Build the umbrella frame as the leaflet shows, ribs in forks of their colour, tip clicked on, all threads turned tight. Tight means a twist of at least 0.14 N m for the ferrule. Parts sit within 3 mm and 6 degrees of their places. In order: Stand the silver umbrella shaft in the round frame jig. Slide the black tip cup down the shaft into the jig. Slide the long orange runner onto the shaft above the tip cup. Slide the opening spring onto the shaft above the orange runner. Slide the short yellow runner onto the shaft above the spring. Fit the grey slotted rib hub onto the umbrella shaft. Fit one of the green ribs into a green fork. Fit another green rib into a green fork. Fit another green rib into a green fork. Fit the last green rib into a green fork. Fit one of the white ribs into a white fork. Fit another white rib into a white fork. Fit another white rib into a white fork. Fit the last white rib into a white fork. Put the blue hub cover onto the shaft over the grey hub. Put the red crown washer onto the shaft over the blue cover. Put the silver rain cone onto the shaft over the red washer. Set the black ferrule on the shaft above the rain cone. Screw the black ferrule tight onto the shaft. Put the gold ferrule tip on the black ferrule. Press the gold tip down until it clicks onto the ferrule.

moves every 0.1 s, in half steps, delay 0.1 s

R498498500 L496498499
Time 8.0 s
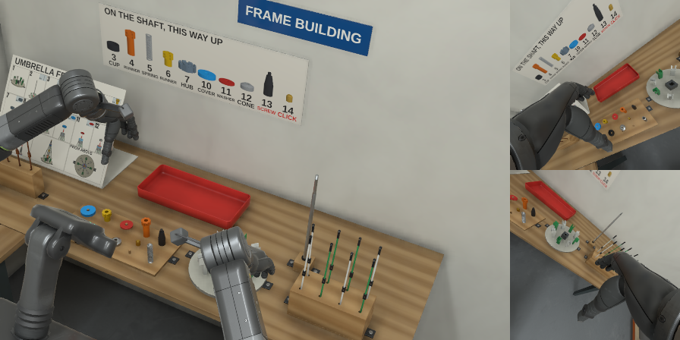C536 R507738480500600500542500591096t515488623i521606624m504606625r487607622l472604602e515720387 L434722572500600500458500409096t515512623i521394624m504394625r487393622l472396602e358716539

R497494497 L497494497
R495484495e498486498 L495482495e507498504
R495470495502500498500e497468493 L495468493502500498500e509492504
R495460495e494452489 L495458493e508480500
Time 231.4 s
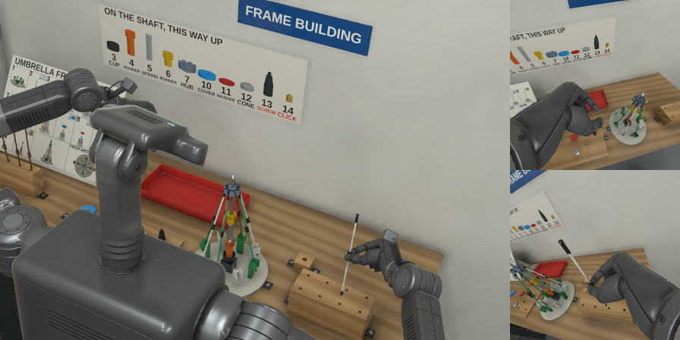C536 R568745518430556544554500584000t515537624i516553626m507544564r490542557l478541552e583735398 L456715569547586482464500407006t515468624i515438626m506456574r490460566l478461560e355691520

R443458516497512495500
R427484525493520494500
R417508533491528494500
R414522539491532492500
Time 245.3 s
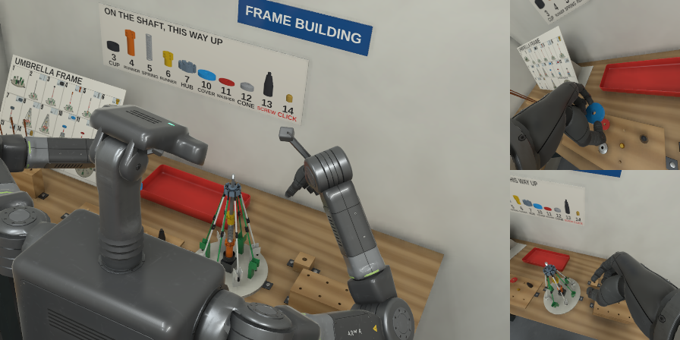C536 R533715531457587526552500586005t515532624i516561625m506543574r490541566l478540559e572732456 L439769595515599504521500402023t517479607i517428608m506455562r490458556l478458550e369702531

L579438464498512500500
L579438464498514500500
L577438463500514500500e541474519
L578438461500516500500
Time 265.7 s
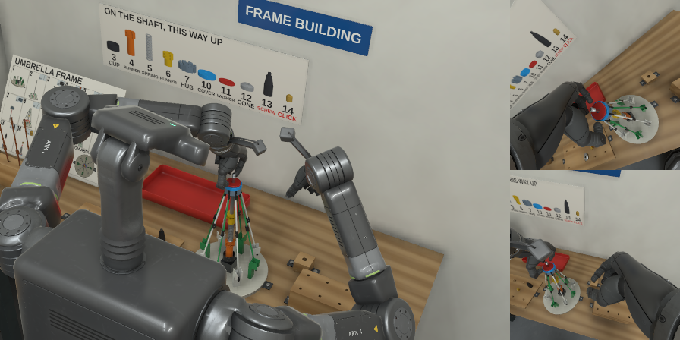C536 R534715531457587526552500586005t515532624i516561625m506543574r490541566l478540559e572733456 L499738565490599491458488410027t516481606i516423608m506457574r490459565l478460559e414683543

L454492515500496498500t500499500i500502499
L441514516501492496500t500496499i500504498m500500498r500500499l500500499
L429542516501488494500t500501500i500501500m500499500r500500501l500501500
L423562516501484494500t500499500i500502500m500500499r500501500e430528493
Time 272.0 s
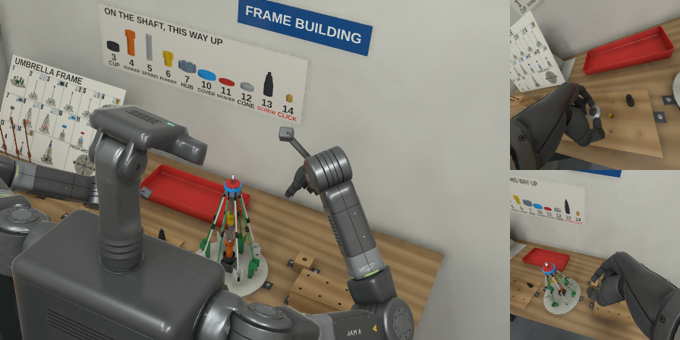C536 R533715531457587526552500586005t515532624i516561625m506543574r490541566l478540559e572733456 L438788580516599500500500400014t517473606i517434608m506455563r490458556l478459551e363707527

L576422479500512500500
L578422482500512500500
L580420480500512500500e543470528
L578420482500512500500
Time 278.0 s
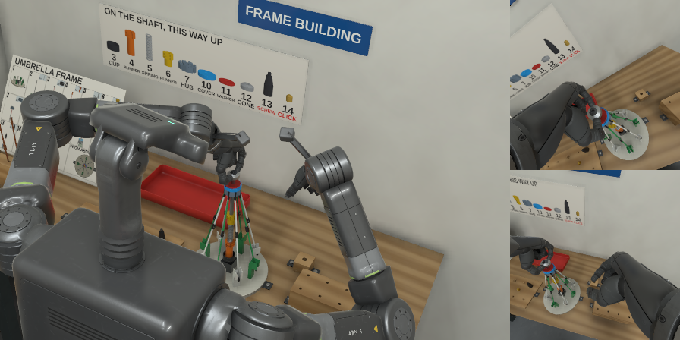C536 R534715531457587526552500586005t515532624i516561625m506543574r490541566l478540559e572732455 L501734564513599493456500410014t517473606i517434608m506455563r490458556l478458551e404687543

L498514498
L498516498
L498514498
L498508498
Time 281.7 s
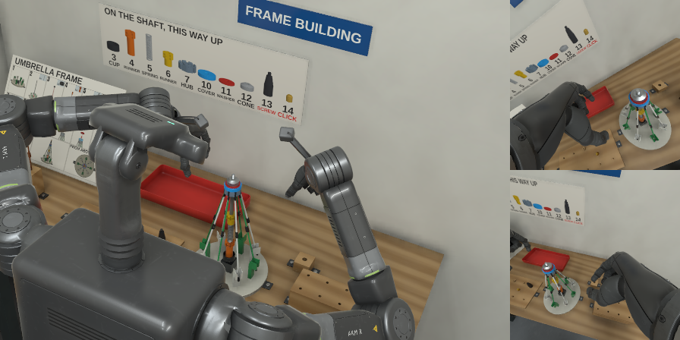C536 R534715531457587526552500586005t515532624i516561625m506543574r490541566l478540559e572732455 L479732574514599493457500410047t515495623i515410624m506457574r490459565l479461559e384688538

hold
Lt500501500r500500501
Lt500504501i500495501
Lt500510501i500489501
Lt500514500i500487500
Lt500512499i500490499
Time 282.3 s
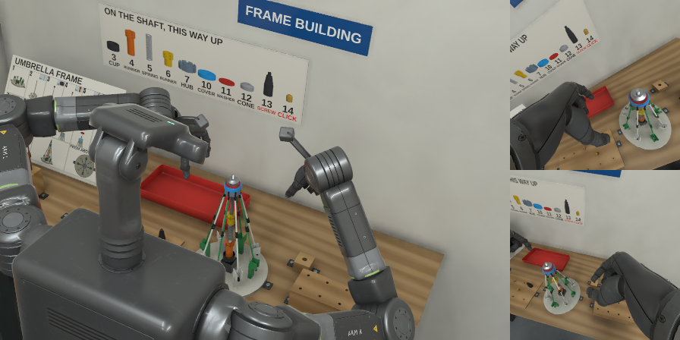C536 R533715531457587526552500586005t515532624i516561625m506543574r490541566l478540559e572732455 L479732574514599493457500410059t515503624i515402625m506457574r490459566l479461559e384688538

hold
hold
hold
hold
R510498492 L494508499t500495502i500505502
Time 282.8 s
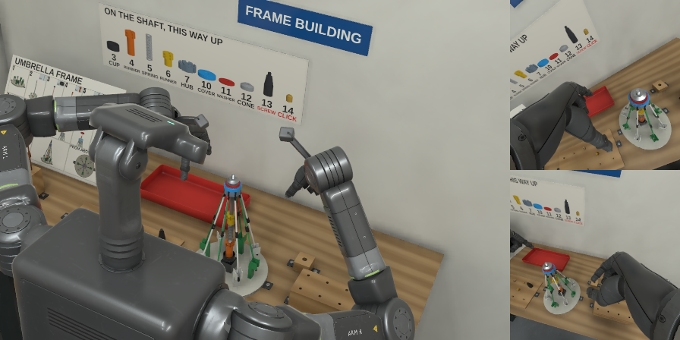C536 R533715531457587526552500586005t515532624i516561625m506543574r490541566l478540559e572732455 L479732574514599493457500410072t515512623i515394624m506457574r490459566l479461559e384688538

R521498486 L487522501502498502500t500489502i500511502
R539498480 L478542506503496505500t500489501i500511501
R553498472 L473558511503494505500t500489500i500512500e485514495
R558498467 L466574513503492505500i500511500
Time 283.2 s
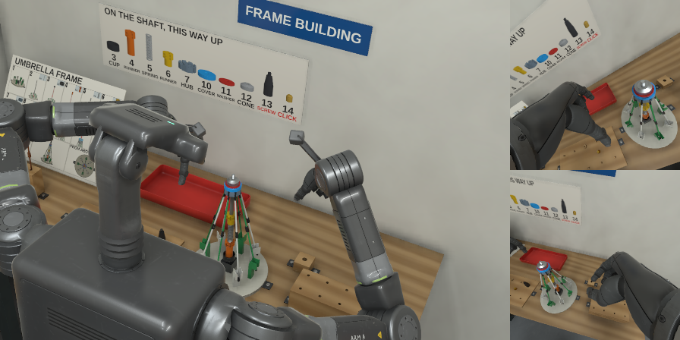C536 R540715529457587526552500586005t515532624i516561625m506543574r490541566l478540559e574733451 L476739575511599494458500409056t515503625i515406625m506457574r490459566l479461559e382690538

R556498469 L462582514503492507500i500512500
R544500477500498500500 L460588514503492507500t500497498i500512500
R530498484 L462584516505492507500t500491500i500511500
L460584516503492507500t500488500i500512500
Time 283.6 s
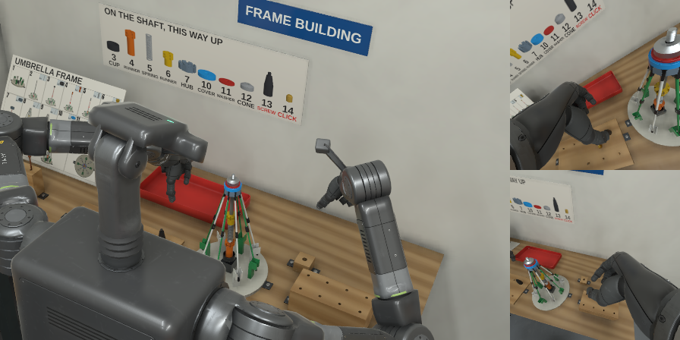C536 R550715523457586526551500586005t515532624i516561625m506543574r490541566l478540559e579732442 L468756579507600497464500407041t515495624i515421625m506457574r490459566l479461559e379696537

R503498497 L460584516503490507500t500488500i500511500e493530496
L462582514503492507500t500490500i500506500e500524500
L466580513503492507500t500490500i500504500
L471570510503494505500t500494500
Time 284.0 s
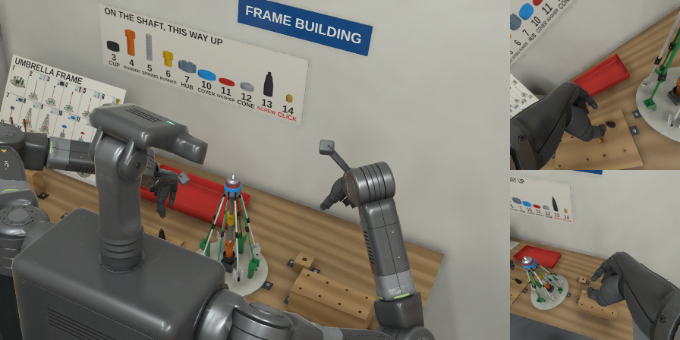C536 R551715523457587525551500586005t515532624i516561625m506543574r490541566l478540559e579733441 L459775582502600499470499405022t515481625i515432626m506457574r490459566l479461559e378702536

L480556506503496503500t500498499i501506498m500499499r500500499
L487538503t500499500i500501500m500499500r499500500
L496520501i500501500
L500508498t500495499i500503499m500500499r500500499l500500499
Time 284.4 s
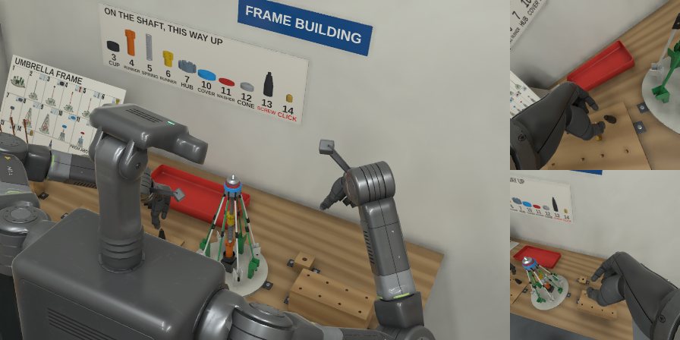C536 R551715523457587525551500586005t515532624i516561625m506543574r490541566l478540559e579733441 L455786584500600500472500404016t515477624i516435625m506456574r490459566l479461559e379708535

L500500498t500498500i500499500m500501500r500501500l501500500
Lt500498500i499500500
Lt500495499i500503499m500500499r500500499l500499499
Lt500499500i500498500m500499500r500499500l500500501
Lm500500501l500500501
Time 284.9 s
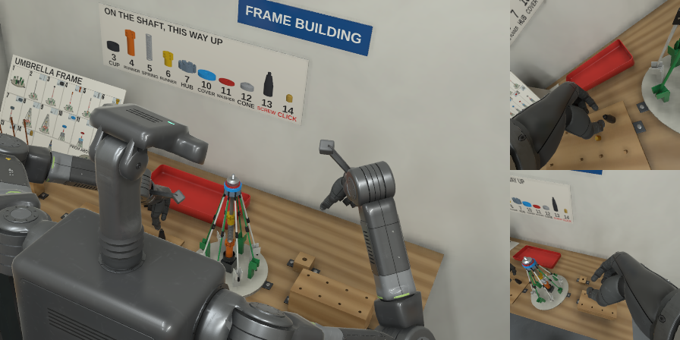C536 R551715523457587525551500586005t515532624i516561625m506543574r490541566l478540559e579733441 L455787584500600500472500404011t515473624i515437625m506457574r490460566l479461559e379709535

Lr500500501
hold
hold
R498498498
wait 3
L500504498
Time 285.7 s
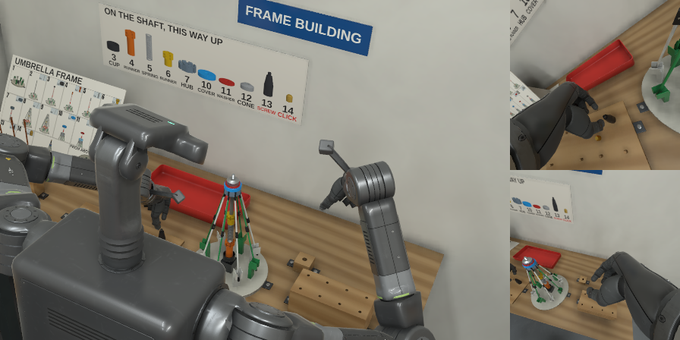C536 R551715523457587525551500586005t515532624i516561625m506543574r490541566l478540559e579733441 L455787584500600500472500404013t515473624i516434625m506457575r490460566l479461560e379708535

L500512498500498502500
L501522496
L501528496
L500528498
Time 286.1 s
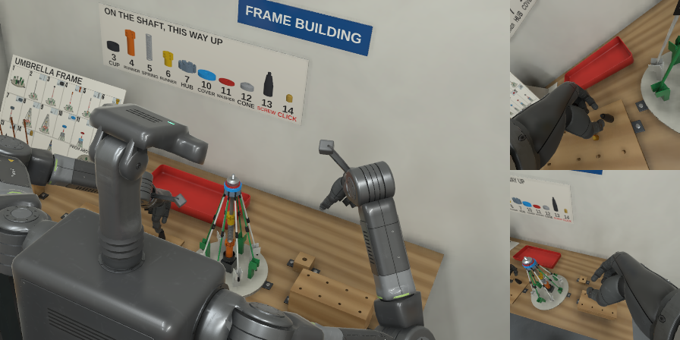C536 R551715523457587525551500586005t515532624i516561625m506543574r490541566l478540559e579733441 L455791584499600500473500404013t515473624i516434625m506457575r490460566l479461560e380710536

L500524498
L500524498e510508502
L500524498
L498524500
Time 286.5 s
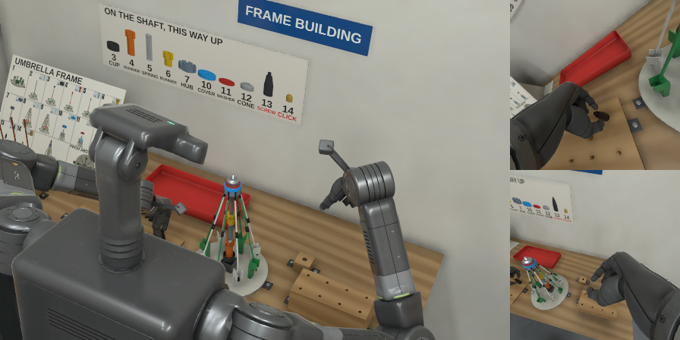C536 R551715523457587525551500586005t515532624i516561625m506543574r490541566l478540559e579733441 L456797584499600500473500404013t515473624i516434625m506457575r490460566l479461560e382713536

L498522498
L500514498
L500506500
hold
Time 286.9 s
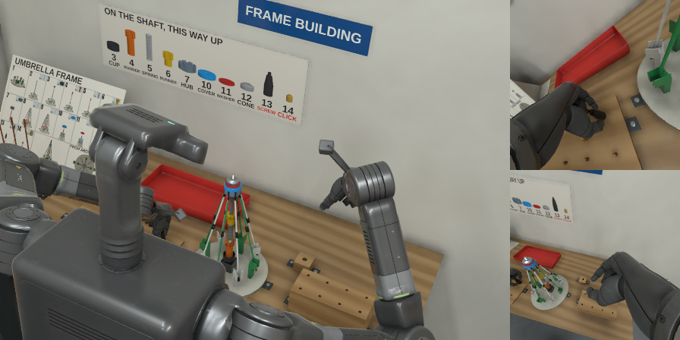C536 R551715523457587525551500586005t515532624i516561625m506543574r490541566l478540559e579733441 L456801584499600500473500404013t515473624i516434625m506457575r490460566l479461560e383715536

hold
Lt500498500i500501500
Lt500496500i500503500
Lt500496500
Lt500496500i500503500
Lt500497500i500503500
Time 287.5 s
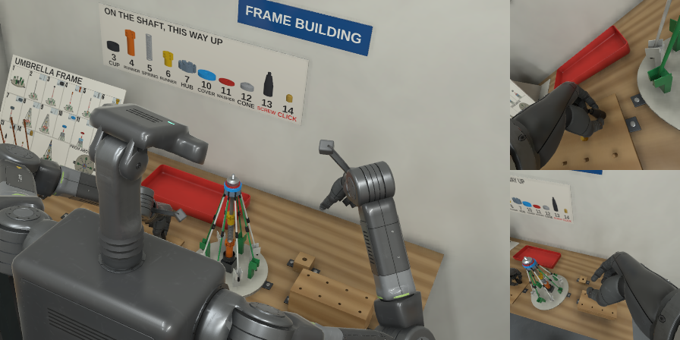C536 R551715523457587525551500586005t515532624i516561625m506543574r490541566l478540559e579733441 L456801584499600500473500404008t515469624i516436625m506457575r490460566l479461560e383715536

Lt500499500i500504500
Lt500498499i500502499m500500499l500500499
Lt500493498i501506498m500500497r500500498l500500498
Lt501488497i502509497r500500497l501500497
Lt501489497i501509497m500500497r500500497
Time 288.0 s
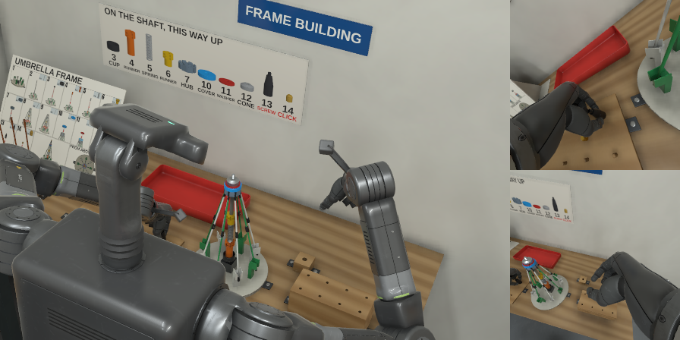C536 R551715523457587525551500586005t515532624i516561625m506543574r490541566l478540559e579733441 L456801584499600500473500404006t515468624i516438625m507457573r490460565l478461559e383715536

Li501510497m500500497r500500497l501499497
Lm500500497r500500497
Lm500500497r500500497l501500498
R498498500502500500500t500496500i499504500 Lt501489497m500500497r500500497l500500498
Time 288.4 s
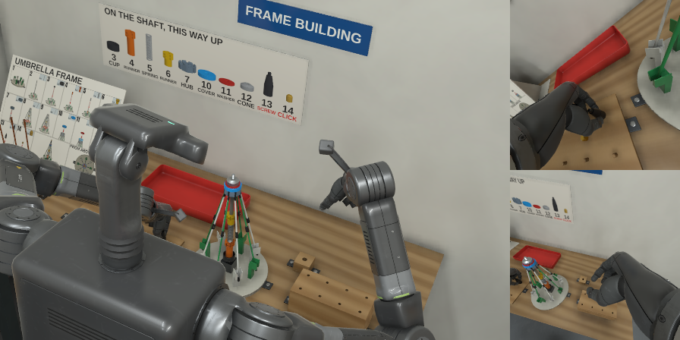C536 R551715523457587525551500586005t515532624i516561625m506543574r490541566l478540559e579733441 L455801584499600500473500404005t515467624i515438625m507457569r490460561l479460555e383715536

R491502502503502503500t500491500i499509500 L500490498i502511497m500500497l500500498
R482508508507504508500t500486500i500514500 L500482498m500500497r500499497l500500498
R470516518512508513500t500484500i500516500 L501466496500500498500m500500497l500499498
R459522528517512518500t500489500i500511500 L503454497
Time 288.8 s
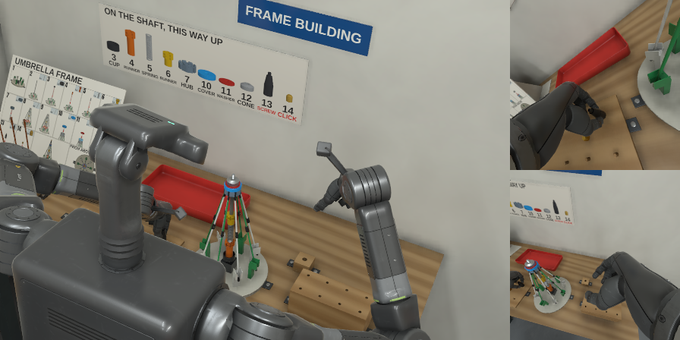C536 R549716524454584529553499585021t515522624i515572625m506543574r490541566l478540559e578735441 L456799584499600500473500404005t515467624i516438625m507456565r490459558l479460553e383715536

R448528532520512523500 L509438494500502500500m500499498r500499499e493466505
R443532535523514525500 L519426490500504500500
R443532537523514525500 L532414486500504500500m500499499r499499499l500499499
R443532537523514527500 L539408482500504500500
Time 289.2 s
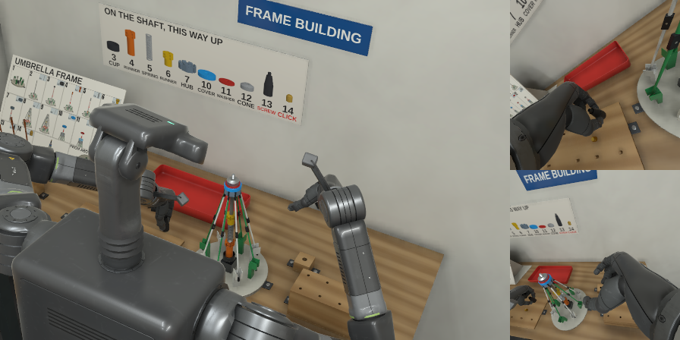C536 R537722533445570546561497579034t515513624i515580625m506543574r490541566l478540559e570746441 L459786582500600500471500404005t515467624i516438625m507455563r490458557l478459552e381709536

R443532537523514525500 L541402480500506500500
R441534536523516525500 L541402478500506500500e516456510
R441534536523516525500 L543402479500506500500
R441534536523514525500 L543402479500506502500
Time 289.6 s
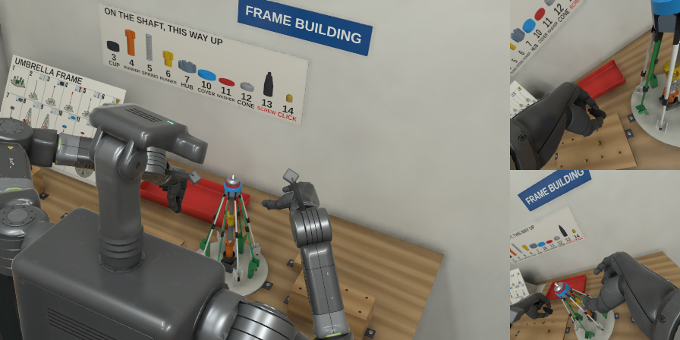C536 R524728542439549562570497571034t515513624i515580625m506543574r490541566l478540559e555760440 L468765578500600501467501405006t515467624i516438625m507455563r490458556l478458551e382701538

R445532535520514523500e431538489 L543404481500506502500
R450528534518512520500e457522493 L545404479500506500500
R458522532513508515500e473510500 L552408476500506500500
R465518529508506510500e484502509 L559414472500506500500
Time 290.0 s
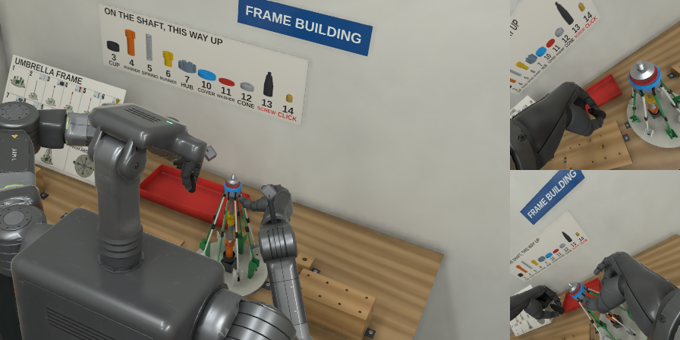C536 R513735550439530573577499564034t515513624i515580625m506543574r490541566l478540559e539769438 L477745574500600501463501407006t515467624i516438625m507455563r490458556l478458551e388692540

R474510527505502505500e498494518 L566420469500506500500
R478508524e510490521 L569428466500506500500
R481506522e513486523 L570432468500506500500
R481506522e513486523 L564440471500506500500
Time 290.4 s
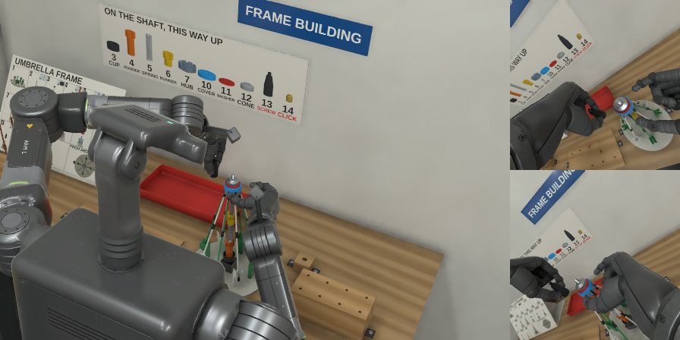C536 R507737556439526575577500563034t515513624i515580625m506543574r490541566l478540559e538768441 L489731569500600500460500408005t515467624i516438625m507455563r490458556l478458551e400684542

R481506522e511486523 L551458474500504500500
R484506519e502490519 L535480481500504500500
R487502514e495496513 L519496490
R490502508e492500509 L507506495
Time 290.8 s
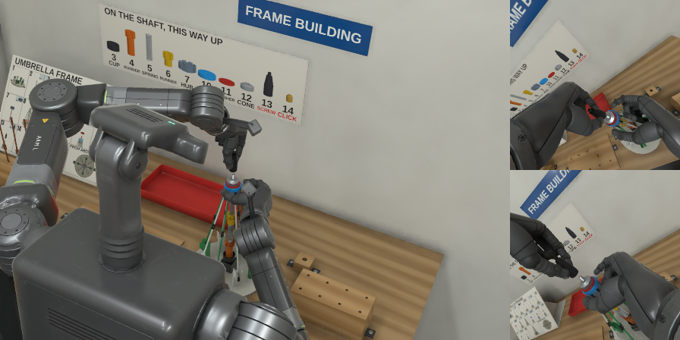C536 R503739562439526575577500563034t515513624i515580625m506543574r490541566l478540559e540765446 L501722564500600500456500410005t515467624i516438625m507455563r490458556l478458551e410679542

R495500503e495500505
Re498498502
hold
Rt500506500i500495500
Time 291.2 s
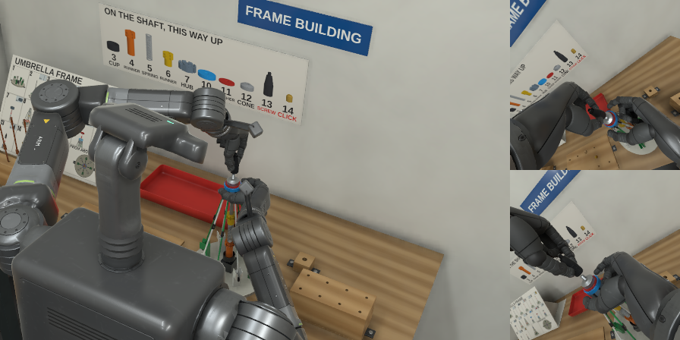C536 R502739563439526575577500563034t515513624i515580625m506543574r490541566l478540559e539765447 L501723564500600500456500410005t515467624i516438625m507455563r490458556l478458551e411679542

hold
Ri500495500
Rt500504500i500495500
Rt500503500
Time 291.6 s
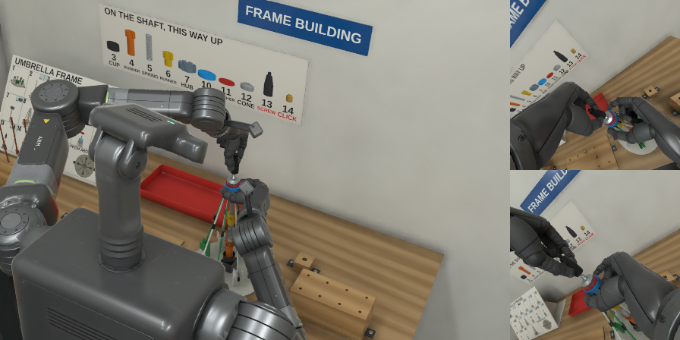C536 R502739563439526575577500563026t515519624i515575625m506543574r490541566l478540559e539765447 L501723564500600500456500410005t515467624i516438625m507455563r490458556l478458551e411679542

Rt500503500i500496500
Rr500500499
Rt501507499i501493499m500500498r500500498l501500499
Rt501512498i501488498m500500497r500500497l501500497
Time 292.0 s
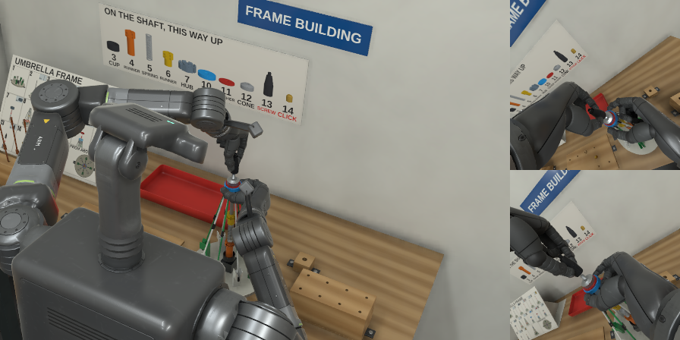C536 R502739563439526575577500563024t515520624i515573625m506543574r490541566l478540559e539765447 L501723564500600500456500410005t515467624i516438625m507455563r490458556l478458551e411679542

Rm500500497r500500497
Rt501514497i501487497m500500497r500500497l501500498 Lt502489496r500499499
Ri501487497m500500497r500500497l501500498
Rm500500497r500500497l500500498
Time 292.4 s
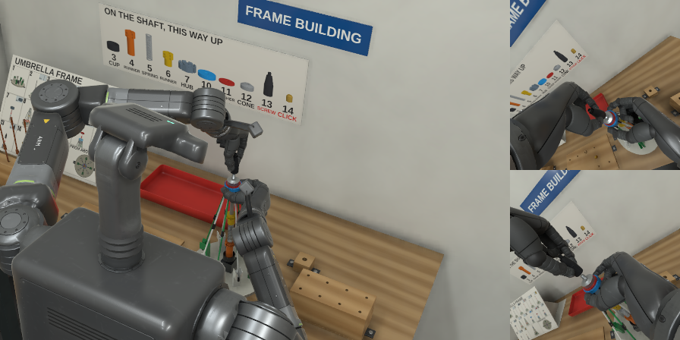C536 R502739563439526575577500563022t515521624i515572625m506543570r490540562l479540556e539765447 L501723564500600500456500410005t516467624i516438625m507455563r490458556l478458551e411679542

Rm500500497l500500498
Rm500500497r500501497l500500498
L498500498
Rm500500497r500501497l500501498 L497502495502500498500
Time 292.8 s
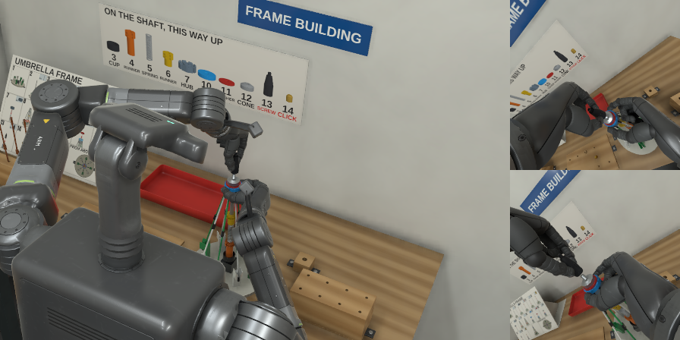C536 R502739563439526575577500563022t515521624i515572625m506543566r490541559l479540553e539765447 L501723564500600500456500410005t516467624i516438625m507455563r490457556l478458551e411679542

L495504495
L495504497502498498500
Rm500501499r500501499l500501499 L497506497
L499510496500500498500
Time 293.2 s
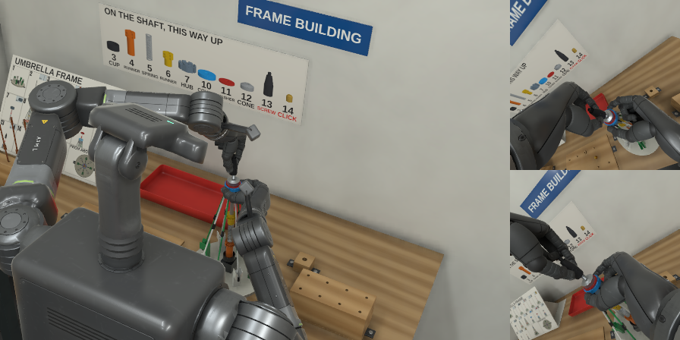C536 R502739563439526575577500563022t515521624i515572625m506543564r490541557l478541552e539765447 L500724563501600502457502410005t516467624i516438625m507455563r490457556l478458551e410680542

L499510496
L500496498
L500496498500500502500
Rt500513498i502486497m500501499r499501499
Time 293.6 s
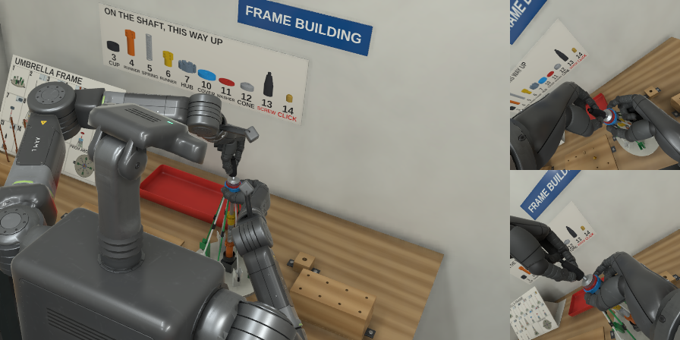C536 R502739563439526575577500563022t515521624i515572625m506544563r490542556l478542551e539765446 L500725563502600502457502410005t516467623i516438625m507455563r490457556l478458551e409681542

hold
hold
hold
hold
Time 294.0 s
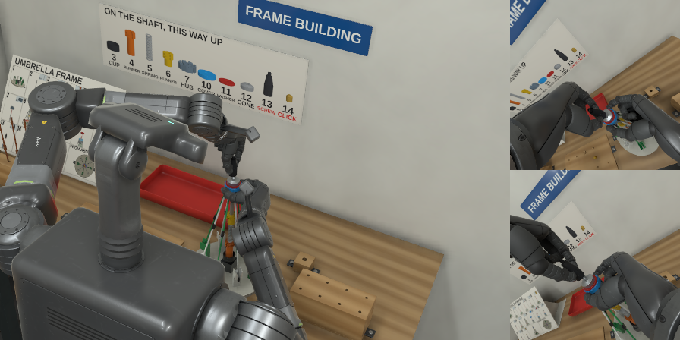C536 R502739563439526575577500563023t515521624i515572625m506545562r489543556l478542551e539765447 L500725563501600502457502410005t516467623i516438625m507455563r490457556l478458551e409681542

L500496498
L500492498
L500490498
L500490498
hold
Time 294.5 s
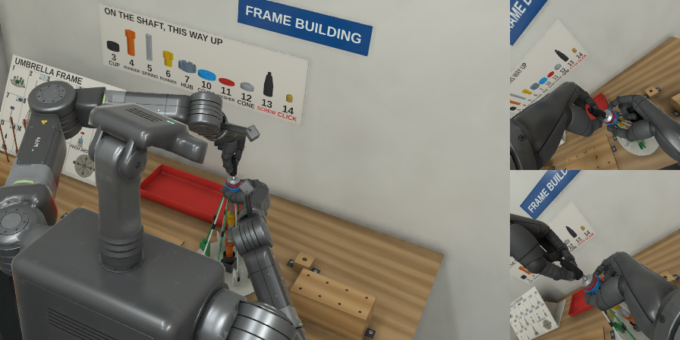C536 R502739563439526575577500563023t515521624i515572625m506545562r489543556l478542551e539765447 L500724563501600502457502410005t516467623i516438625m507455563r490457556l478458551e409680542

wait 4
L501498496
hold
Lt501490498i501512496
hold
hold
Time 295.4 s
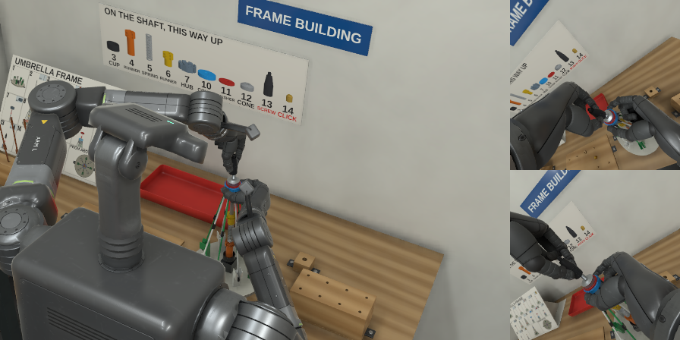C536 R502739563439526575577500563023t515521624i515572625m506545562r489543556l478542551e539765447 L500724563501600502457502410006t516467624i516438625m507455563r490457556l478458551e409680542

hold
L501498496
L503500495504500499500
L505504495506502499500
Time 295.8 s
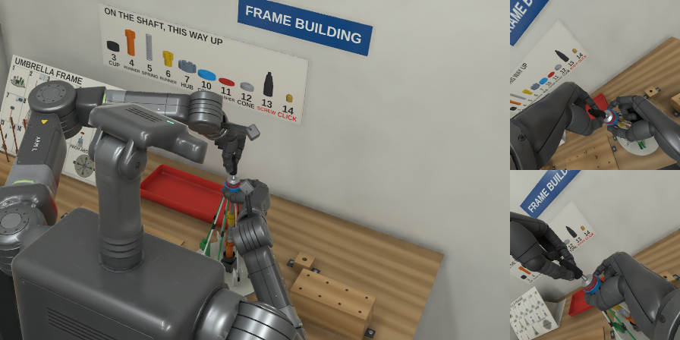C536 R502739563439526575577500563023t515521624i515572625m506545562r489543556l478542551e539765447 L500724563501600502457502410006t516467624i515438625m507455563r490457556l478458551e409680542

L503508495
L501508496502500500500
L500508498
L500498498
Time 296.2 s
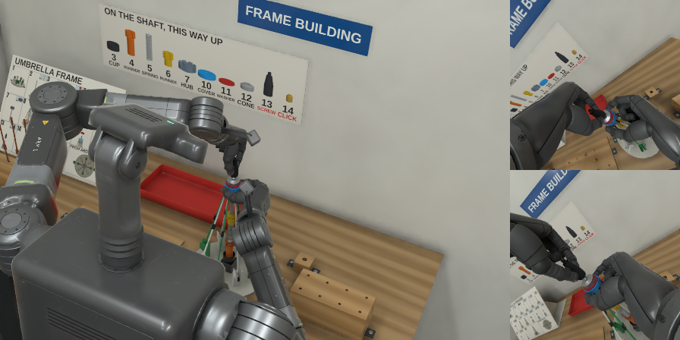C536 R502739563439526575577500563023t515521624i515572625m506545562r489543556l478542551e539765447 L501725562502600505456505410006t516467624i515439625m507455563r490457556l478458551e410681542

hold
hold
Lt501488496
hold
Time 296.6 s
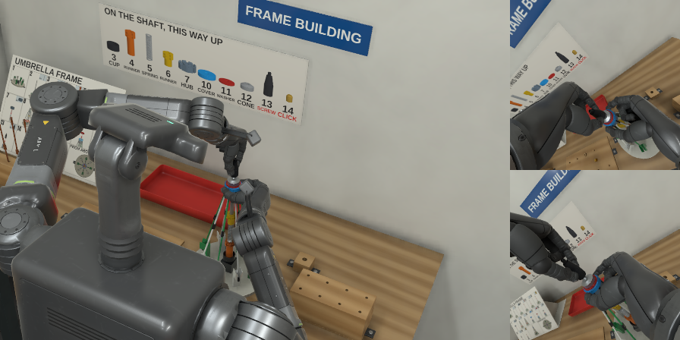C536 R502739563439526575577500563023t515521624i515572625m506545562r489543556l478542551e539765447 L501725563501600505456505410006t516468624i516439625m507455563r490457556l478458551e410681542

hold
hold
L500494498
L500492498
